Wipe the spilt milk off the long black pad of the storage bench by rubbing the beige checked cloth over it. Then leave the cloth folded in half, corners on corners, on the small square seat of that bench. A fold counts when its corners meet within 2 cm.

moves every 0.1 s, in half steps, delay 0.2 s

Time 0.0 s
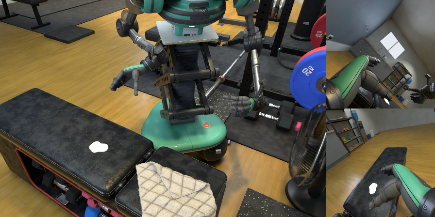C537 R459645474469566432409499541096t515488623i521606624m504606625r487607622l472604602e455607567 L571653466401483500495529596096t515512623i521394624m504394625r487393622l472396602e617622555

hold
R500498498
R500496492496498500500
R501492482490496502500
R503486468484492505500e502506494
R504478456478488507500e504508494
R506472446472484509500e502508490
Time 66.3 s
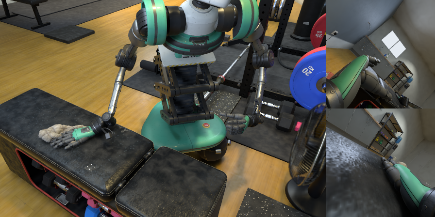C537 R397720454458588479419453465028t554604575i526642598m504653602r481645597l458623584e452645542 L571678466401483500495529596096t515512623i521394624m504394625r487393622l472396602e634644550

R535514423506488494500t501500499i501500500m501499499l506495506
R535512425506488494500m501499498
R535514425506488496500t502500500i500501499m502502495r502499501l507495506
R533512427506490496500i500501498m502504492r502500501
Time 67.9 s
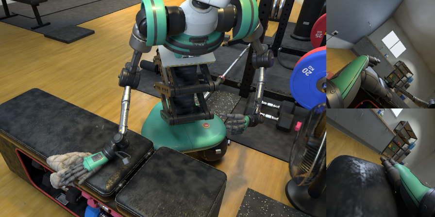C537 R425720416465591476424458450030t556604575i527644596m504654601r483646597l465624585e460654518 L571678466401483500495529596096t515512623i521394624m504394625r487393622l472396602e634644550

R539514575i499499501l497496504
R537516577i498499502m498496505r499497504l496496503
R531516569i497497503r499497503l495499499
R524516555i497497504m497493508l495496502
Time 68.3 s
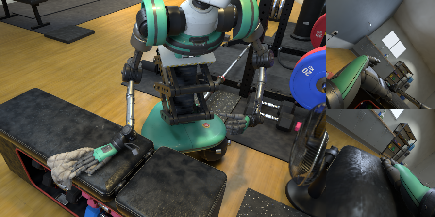C537 R432719429464590476426457449033t555604575i529646594m506657597r483646596l464622587e463653531 L571678466401483500495529596096t515512623i521394624m504394625r487393622l472396602e634644550

R517516535i497496504m497493509l494499497
Ri497497504m497492509l495497500
R505514514i496496504m497491510r500498503l495500496
Rl497501497
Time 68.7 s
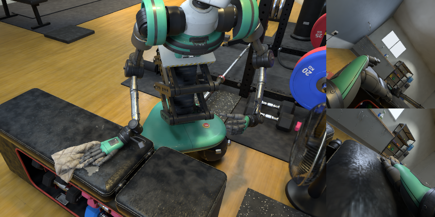C537 R435720435463590476426456449032t556604575i528645595m506657597r482645597l460622586e464652536 L571678466401483500495529596096t515512623i521394624m504394625r487393622l472396602e634644550

Ri496496504m496490511l499501498
Ri496496504m496489512l501501499
Ri496497505m496489513l503500502
Rm496488513r499497503
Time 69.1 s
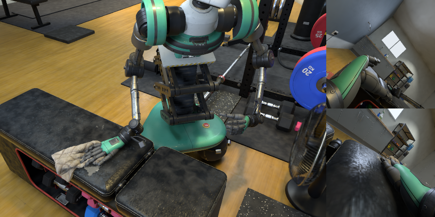C537 R435719435463590476426456450032t556604575i527644596m505656598r483645597l457622583e464652536 L571678466401483500495529596096t515512623i521394624m504394625r487393622l472396602e634644550

Ri496496505m496487514l502499503
Rm496488512
Rm496487513r500498502l501500501
Ri496496504m496487512l500501499
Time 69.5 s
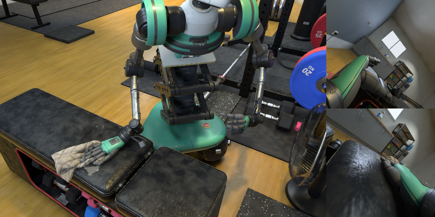C537 R435719435463590475426456450031t556604575i527643597m505655600r482644599l460622585e464652536 L571678466401483500495529596096t515512623i521394624m504394625r487393622l472396602e634644550

Rm496487512l500501499
Ri497496503r501500500
Ri497496502
hold
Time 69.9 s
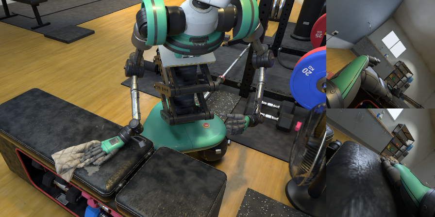C537 R435719435463589475426455450029t555604575i526642599m504654601r482643599l460623585e464652536 L571678466401483500495529596096t515512623i521394624m504394625r487393622l472396602e634644550

Ri497498499m496487512r501500500
Ri497499499r501500500
Rm496486514
Ri497499501
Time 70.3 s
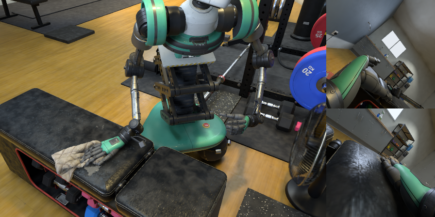C537 R435719435463589475426455450030t555604575i526642596m505655600r482645598l460623585e464652536 L571678466401483500495529596096t515512623i521394624m504394625r487393622l472396602e634644550

Ri497499502m495485515
Rm495484516
Ri497498503m495483516
Rm495483517
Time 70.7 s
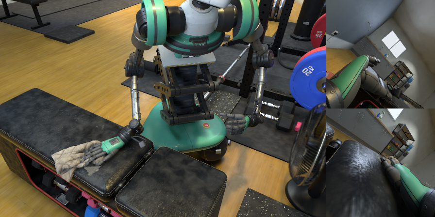C537 R435719435463590475426455450031t555604575i526643596m505655599r482645597l460623585e464652536 L571678466401483500495529596096t515512623i521394624m504394625r487393622l472396602e634644550

Ri498498503
R502512510m495482517
R502498510i498498504e486494507
R500478510i498499502e480490513
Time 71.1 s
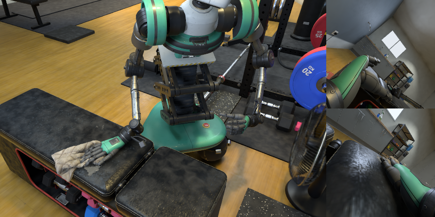C537 R435719435463589475426455450030t555604575i526642597m505655600r482645597l460623585e464652536 L571678466401483500495529596096t515512623i521394624m504394625r487393622l472396602e634644550

R500452510m495483515e485486523
R502430510502500496500m496488510
R508420512504492494500i502502498m498494505r499501500
R513422516508484490500i502502497m503510492
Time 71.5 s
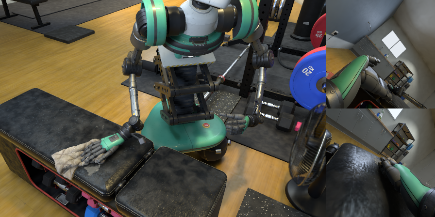C537 R435712436464590476425457450022t555604575i524641600m501640615r483644598l460623585e460649541 L571678466401483500495529596096t515512623i521394624m504394625r487393622l472396602e634644550

R519422519510476488500m504515487e452454544
R523418523511472486500m504514487e442444542
R525420523511472486500m502507492e443440536
R523428521510474488500e449442530
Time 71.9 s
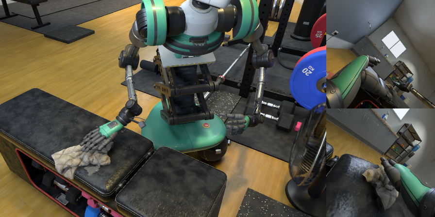C537 R439695440474594477429466438027t555604575i526643597m503649607r482645598l460623585e451640549 L571678466401483500495529596096t515512623i521394624m504394625r487393622l472396602e634644550

R519448517508480490500e461452520
R512466512506486494500
R506482504
R500496502
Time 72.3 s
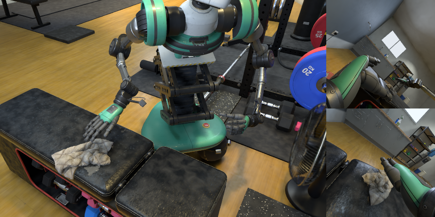C537 R444682444486597480438476425030t555604575i526643597m504653602r482645598l460623585e443629554 L571678466401483500495529596096t515512623i521394624m504394625r487393622l472396602e634644550

hold
hold
Ri500500501r500500499
Rt512491505i499495506m500497503r501500500
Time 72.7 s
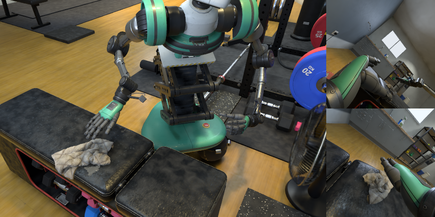C537 R444680444487597481440477424030t555604575i526643597m504653602r482645598l460623585e443629554 L571678466401483500495529596096t515512623i521394624m504394625r487393622l472396602e634644550

Rt523465522i497484516m500486512r501493506l501499502
Rt512435540i496475521m500471519r503483515l504494508
Rt476412545i496468521m500468517r504469521l508487514
Rt445416530m500468511r504477514l510485513
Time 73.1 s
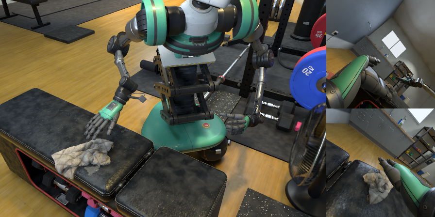C537 R444681444487597481439477424045t576575594i524630611m504639614r483638604l461622587e443629554 L571678466401483500495529596096t515512623i521394624m504394625r487393622l472396602e634644550

Rt450445512m500479505r502481509l507491508
Rt471470499r501489504
Rt489488497l501497502
Rt492495498l501497502
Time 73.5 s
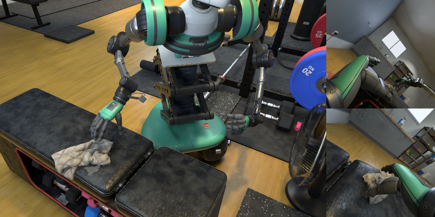C537 R444681444487597481439477424096t526495625i521607624m504608625r487613620l470609599e443629554 L571678466401483500495529596096t515512623i521394624m504394625r487393622l472396602e634644550

R500500500500498500500t494500500i500499501r500498500l501499501
R500500500502494500500m500499500
R498500502504486500500t499503501i500497501m500497500r500497500l500499500
R494502502504476500500l500499501
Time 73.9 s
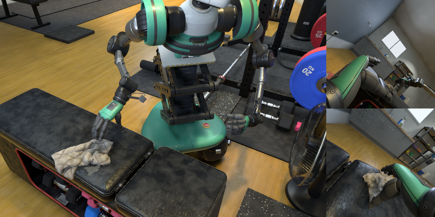C537 R444681444487597481441477423096t515489623i521605624m504606625r487606621l472603603e442628554 L571678466401483500495529596096t515512623i521394624m504394625r487393622l472396602e634644550

R494502502504470500500t500504501i500498501m500496501r500496500l500498501
R494502504506466500500t500505501m500498500r500496500l500498501
R494502504508464500500t500514503i500496501m500497501r500495500l500496502
R492500502506462500500t500503500i500498500m500496500l500500501
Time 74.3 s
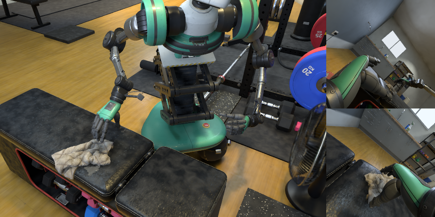C537 R443681445490598482455480413095t515492624i521601626m504602625r487603621l472602604e435619555 L571678466401483500495529596096t515512623i521394624m504394625r487393622l472396602e634644550

R492500502506462498500t500505501i500498501m500498500r500496500l500498501
R494502504506464498500t500517501i499492502m500495500l500497501
R494502504506464500500t500499499i500498499r500495500l500499501
R494502502506464500500t500496498i500500499m500495500l500498501e465436465
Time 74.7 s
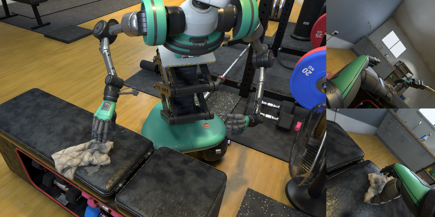C537 R442681445496599485480485403084t515500626i521599626m504599625r487598621l472598606e425604551 L571678466401483500495529596096t515512623i521394624m504394625r487393622l472396602e634644550

R494502502508464500500t500491498i500500498m500496500r500494500l500498501e468440461
R494502502508464500500t500499499m500496500r500496500l500497501e472444459
R494502502506464500500t500503500i500494500m500495500r500495500l500496502e483464469
R494502502506464500500t500504500i500496500m500495500e491486482
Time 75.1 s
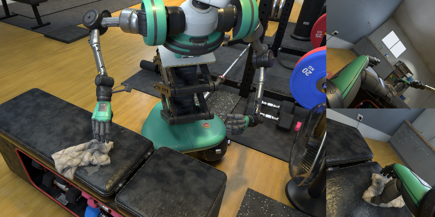C537 R441682446500600491510491401078t515500625i521594626m504593626r487591621l472593608e418591543 L571678466401483500495529596096t515512623i521394624m504394625r487393622l472396602e634644550

R494502502506464500500t500504500i500496500m500495500r500495500l500495501e493496486
R494502502506464500500i500497500m500495500e493500482
R496502502506464500500t500503500i500496500m500495500r500495500l500498500e498516488
R496502502506464500500t500503500m500496500l499501499e502530498
